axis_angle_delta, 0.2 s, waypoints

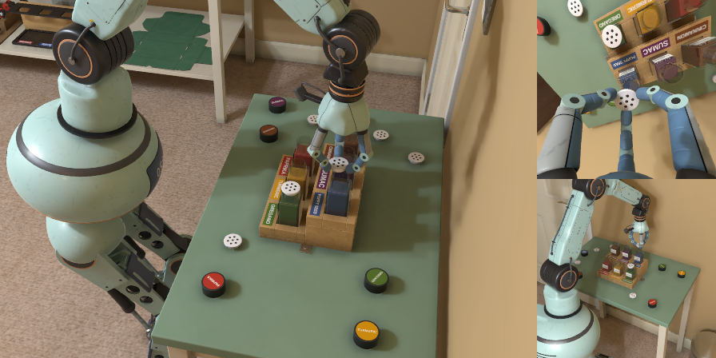R 448 -215 206, -1 0 -100, 91 42 -1, 32, tips 0 -24 146, 21 12 146, -21 12 146. Base. Camera 318 -1093 954, 0 74 -67, 100 0 0

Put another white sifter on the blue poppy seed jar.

position: 0.7 0.5 0.0; rotation: 0.82 -0.18 0.54 0.6; gripper: 1.7; thumb: 0.0 0.6 -0.2; index: -0.7 -0.5 -0.3; middle: 0.7 -0.4 -0.3
